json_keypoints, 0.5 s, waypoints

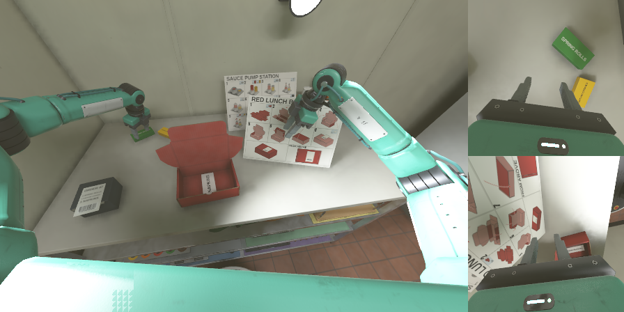R 618 -174 226, 12 28 -95, -99 -1 -12, 34. L 722 498 105, 6 26 -96, 96 -28 -1, 61. Base. Head 3 47. Camera 136 6 599, 67 4 -74, 5 -100 0
{"right": {"points": [604.3, -207.0, 340.0, 645.2, -173.6, 228.9, 591.4, -174.3, 222.2]}, "left": {"points": [714.2, 466.2, 220.4, 760.3, 486.4, 104.3, 682.9, 508.8, 105.5]}, "base": [0.0, 0.0, 0.000], "head": [0.054, 0.826]}

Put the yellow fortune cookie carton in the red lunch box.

{"right": {"points": [604.3, -207.0, 340.0, 645.5, -173.5, 228.9, 591.1, -174.1, 222.1]}, "left": {"points": [714.0, 466.2, 220.5, 760.2, 486.5, 104.4, 682.8, 508.9, 105.5]}, "base": [27.1, 15.0, -0.155]}
